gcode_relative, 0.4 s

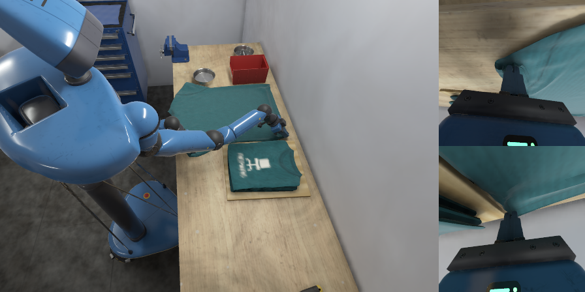R 777 -431 918, 42 -53 -74, 78 62 0, 3. L 340 -140 900, 25 -30 -92, 78 63 0, 2. Base. Camera -117 -746 1991, 43 39 -81, 70 -71 3

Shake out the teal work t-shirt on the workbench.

T1 G91 G1 X0.9 Y0.2 Z1.9 A0.0 B0.0 C1.0 S5.5
T2 G91 G1 X5.3 Y5.2 Z21.9 A-1.9 B-1.7 C-0.5 S2.6
